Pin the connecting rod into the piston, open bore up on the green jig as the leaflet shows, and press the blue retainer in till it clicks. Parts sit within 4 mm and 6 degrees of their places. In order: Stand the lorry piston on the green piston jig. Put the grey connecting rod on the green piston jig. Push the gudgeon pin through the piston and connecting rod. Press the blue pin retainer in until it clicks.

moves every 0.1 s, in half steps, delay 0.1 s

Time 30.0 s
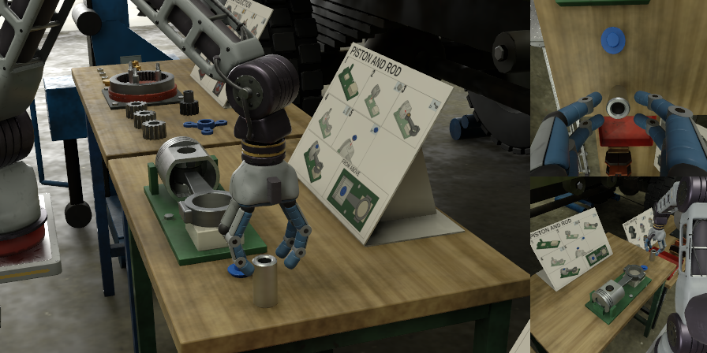C520 R493620498499600500595501532045t518469647i518531647m482531647r482470647e424508539

hold
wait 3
Rt500504500i500496500m500497500r500503500
Rt500507500i500493500m500493500r500507500
Rt500510500i500490500m500490500r500510500
Rt500511500i500489500m500489500r500511500
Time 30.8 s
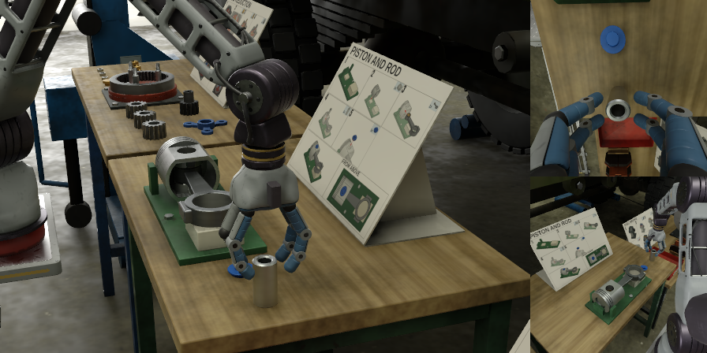C520 R493620498500600500595501532036t518474647i518526647m482527646r482473647e424509539

Rt500511500i500488500m500488500r500512500
Rt500503499i500496499m500496499r500504499
Rt500506497i500491496m500491496r500509496
Rt500509495i500486493m500487494r500514493
R500488500i500487495m500488496r500513495
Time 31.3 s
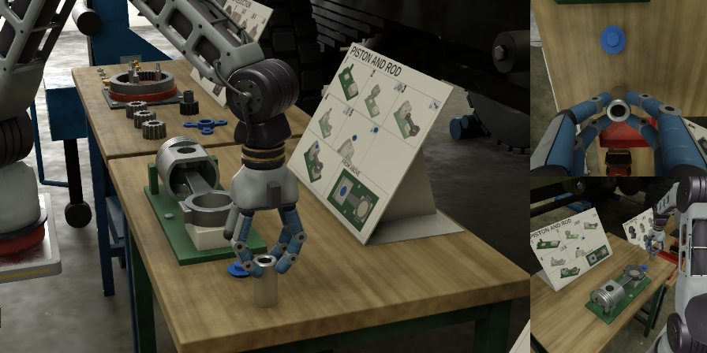C520 R493620498500600500595501532015t518484646i518516645m482515645r482484645e424509539

R500466502t500508497m500491497r500511496
R496444511500502498500t500509497i500487495m500489496r500513495
R488432529t500510496i500485493m500487494r500515494
R479434554500500500500t499511495i500483492m500484493r500517493
R472448576
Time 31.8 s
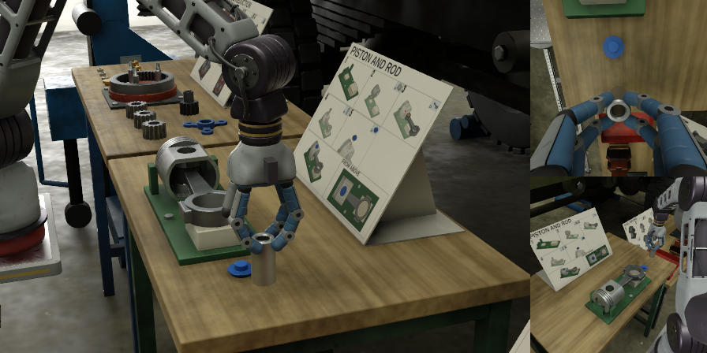C520 R491609502500600499595500531011t519487645i518514645m482514644r482486645e416502545

R466458587t499510496m500485494
R462462590
R465462592
R465462592
R463462592
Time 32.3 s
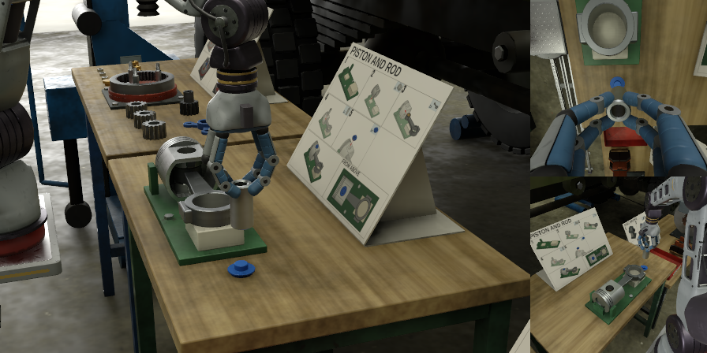C520 R482598526500600499595500531010t519487645i518514645m482513644r482486645e401494559

R463464592
R465466592
R463470592
R463474594
R464480596502500500500
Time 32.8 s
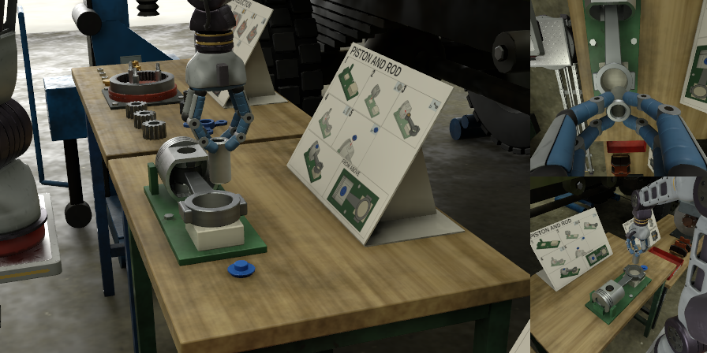C520 R472589552500600499595500531010t519487645i518514645m482513645r482486645e385489568

R462486598
R462492596
R462496596
R462500598
R465500592
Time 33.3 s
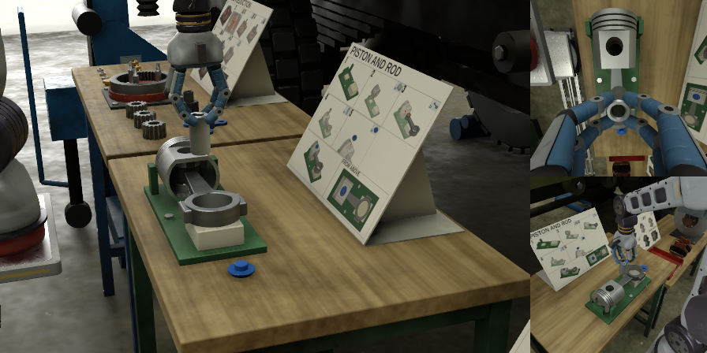C520 R461587578501600499595500531010t519487645i518514645m482513645r482486645e374488571

R470502578
R478506558
R489514535
R495514515
R499506504
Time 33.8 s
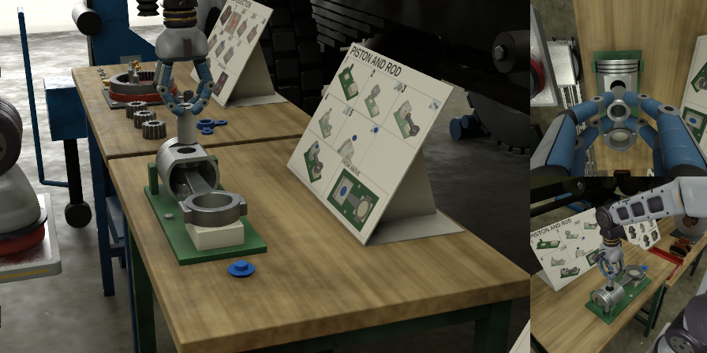C520 R456590594501600499595500531010t519487645i518514645m482513645r482486645e373488571

hold
hold
hold
hold
R498500500
R498504502i501483493m501485494r501516493
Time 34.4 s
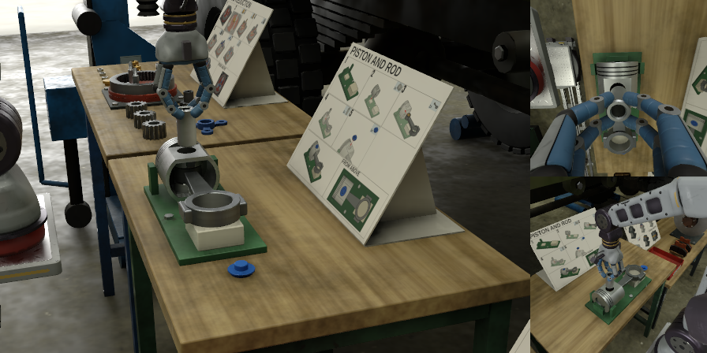C520 R455591595500600500595500531010t519487645i518514645m482513645r482486645e373488571

R498508502i501483493m501485493r501516493
R498510502498500502500i501483493m501485493r501516493
R498508502i501484493m501485494r501517493
R500508502i501484493m501485494r501517493
R500508500i501484493m501485494r501517493
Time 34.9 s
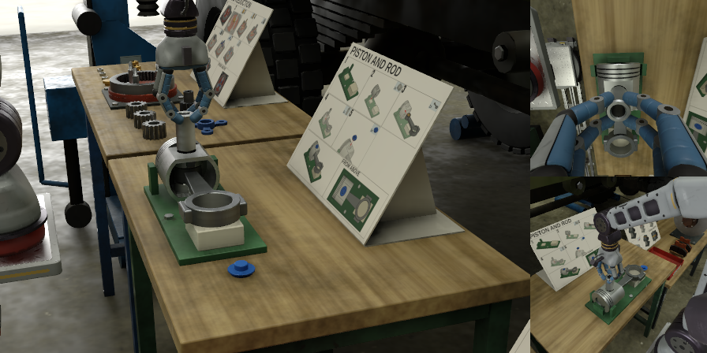C520 R455593595499600499595501531010t519487645i518513645m482513645r482486645e375488572

R500510500i501484492m501485493r501517492
R500508500i502484492m502485493r502517492
R500508500i502484493m502485493r502517492
R500508500i502484493m502485493r502517492
R500510500i502484493m502485493r502517492
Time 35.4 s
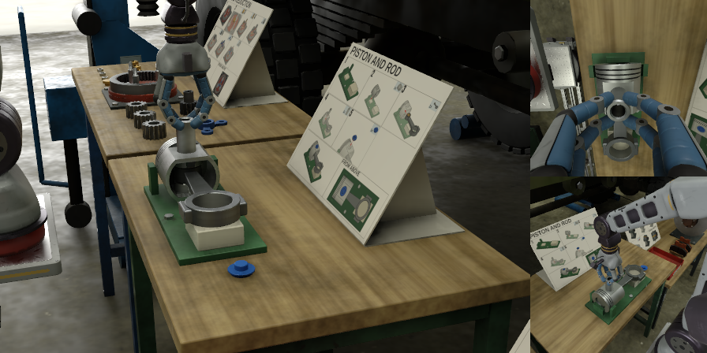C520 R455597595499600499595501531010t519487645i518513645m482513645r482486645e376488572

R500510500i502484493m502485493r502517492
R500508500i502484493m502485493r502517492
R500508500i502484493m502485493r502517492
R500508500i502484493m502485493r502517492
R500508500i502484493m502485493r502517492
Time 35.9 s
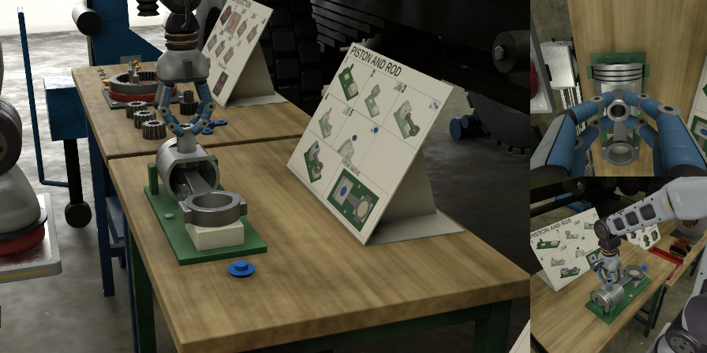C520 R455600595499600499595501531010t519487645i518513645m482513645r482486645e378489573

R500510500i502484493m502485493r502517492
R500510500t498510495i502484493m502485493r502517492
R500508500i502484493m502485493r502517492
R498508498i502484493m502486494r502517493
R500514498t499510496i502484493m502486494r502516493
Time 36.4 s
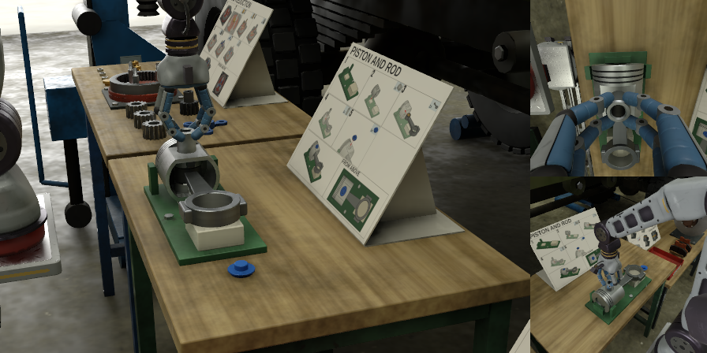C520 R455602595500600499595501531010t519487644i518513645m482513644r482487645e379489573

R500518500i502484493m502485494r502516493
R500498500500500500500i502484493m502485494r502516493
Ri502484493m502485493r502516492
Ri502484493m502485493r502516492
Ri502484493m502485493r502517492
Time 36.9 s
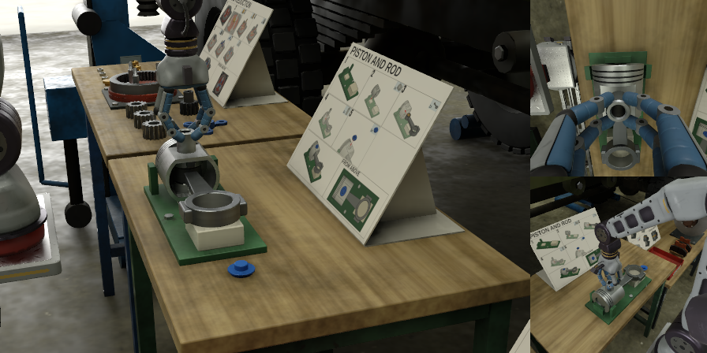C520 R455602595500600499595500531010t519487645i518513645m482513645r482486645e379489573

Ri502484493m502485493r502516492
Ri502484493m502485494r502516493
Ri502484493m502485494r502516493
R500500500i502484493m502485493r502516492
R500502498i502484493m502485493r502516493
R500504498i502484493m502485493r502516493
R500504500i502484493m502485493r502517493
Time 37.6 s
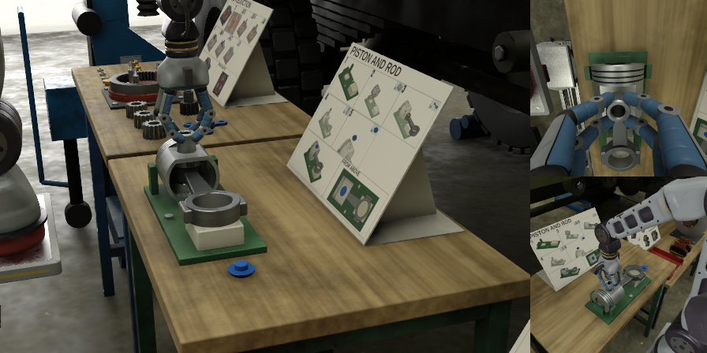C520 R455603595500600499595500531010t519487645i518513645m482513645r482486645e379489573

R500504500i502484493m502485493r502517492
R500502500i502484493m502485493r502517492
R500502500i502484493m502485493r502517492
R500504500i502484493m502485493r502517492
R500504500i503484493m503485493r503517492
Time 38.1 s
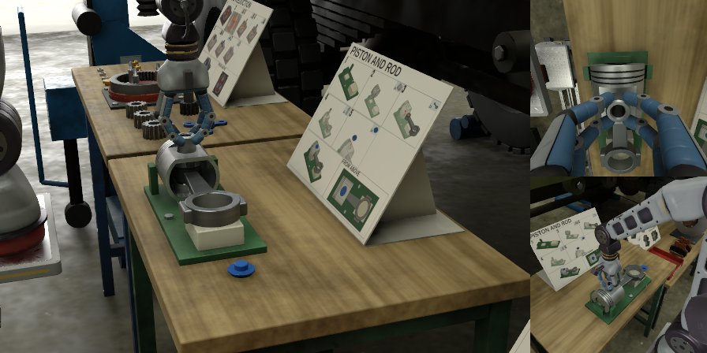C520 R455604595500600499595500531010t519487645i518513645m482513645r482486645e380489573

R500502498i503484493m503485493r503517492
R498502498i503484493m503485493r503517492
R498504500i503484493m503485493r503517492
R500504500i503484493m503485493r503517492
R500504500i503484493m503485493r503517492
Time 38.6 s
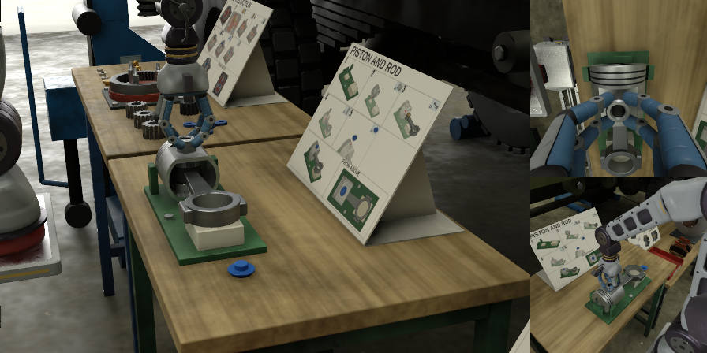C520 R455606595500600499595500531010t519487645i518513645m482513645r482486645e381489574

R500502500i503484493m503485493r503517492
R500502500i503484493m503485493r503517492
R500504500i503484493m503485493r503517492
R500504500i503484493m503485493r503517492
R500504498i503484493m503485493r503517492
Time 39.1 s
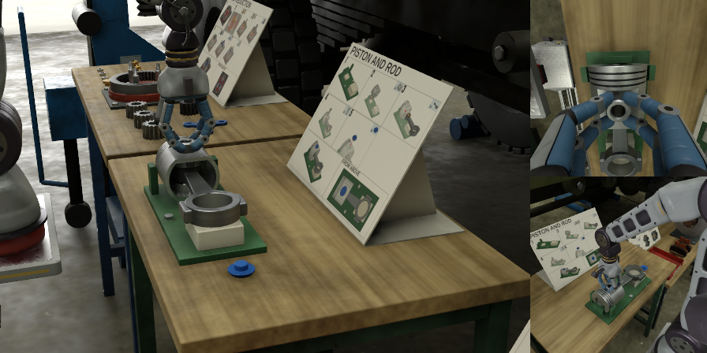C520 R455607595500600499595500531010t519487645i518513645m482513645r482486645e382489574

R500502498i503484493m503485493r503517492
R500504500i503484493m503485493r503517492
R500504500t498510496i503484493m503485493r503517492
Ri503484493m503485493r503517492
Ri503484493m503485493r503517492
Ri503484493m503485493r503517492
R500500500i503484493m503485493r503517492
Ri503484493m503485493r503517492
Ri503484493m503485493r503517492
R500498500i503484493m503485493r503517492
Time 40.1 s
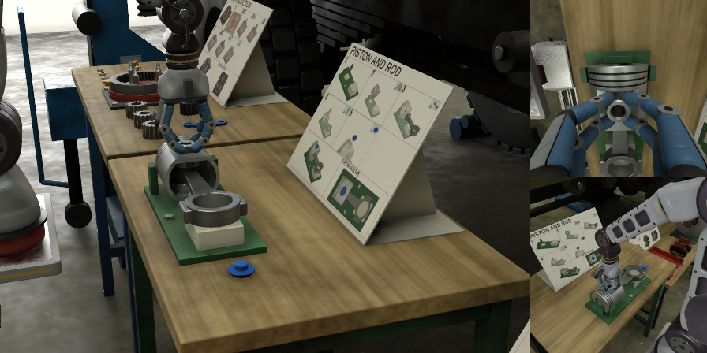C520 R455608595500600499595501531010t519487645i518513645m482513645r482487645e383489574

R502498502i503484493m503485493r503517492
R502496500i503484493m503485493r503517492
R501496496i503484493m503485493r503517492
R501498496i503484493m503485493r503517492
R502502498i503484493m503485493r503517492
R500504500i503484493m503485493r503517492
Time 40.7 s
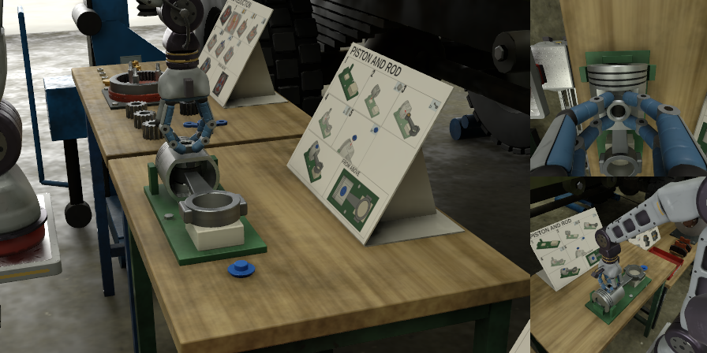C520 R455608595500600500595500531010t519487645i518513645m482513645r482487645e383489574

R498504500i503484493m503485493r503517492
Ri503484493m503485493r503517492
R500506498i503484493m503485493r503517492
R500504498i503484493m503485493r503517492
R500504500i503484493m503485493r503517492
R498502498i503484493m503485493r503517492
R495500497i503484493m503485493r503517492
R497500497i503484493m503485493r503517492
R498498498i503484493m503485493r503517492
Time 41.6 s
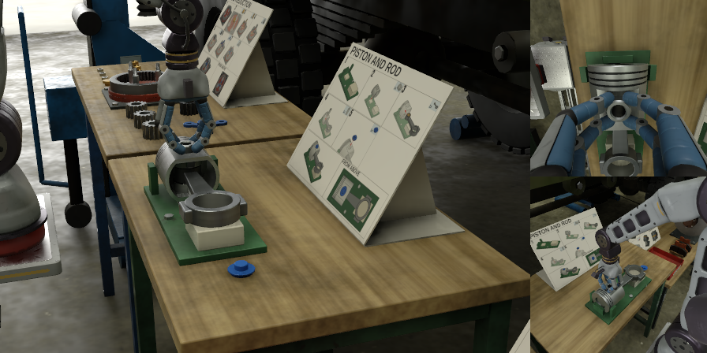C520 R455608595500600500595500531010t519487645i518513645m482513645r482487645e382489574

R496498501i503484493m503485493r503517492
R498500500i503484493m503485493r503516492
R500502500i503484493m503484493r503516492
R500504498i503484493m503484493r503516492
R498504500i503484493m503485493r503516493
Ri503484493m503485493r503516493
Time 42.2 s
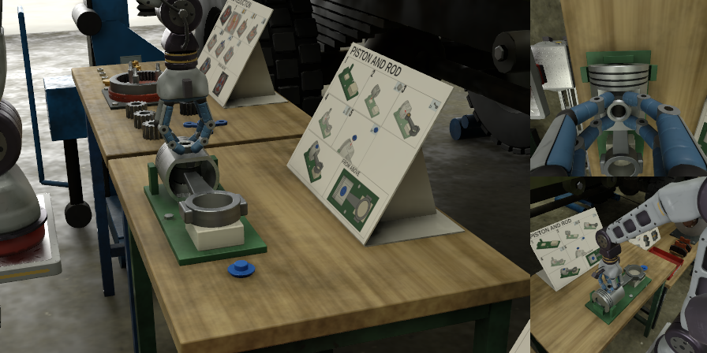C520 R455608595500600500595500531010t518487645i518514645m482513645r482487645e382489574

R498500502i503484493m503484493r503516493
R499500504i503484493m503484493r503516492
Ri503484493m503484493r503516492
R501498504i503484493m503484493r503516493
R500498502i503484493m503484493r503516493
R500500500i503484493m503485493r503516493
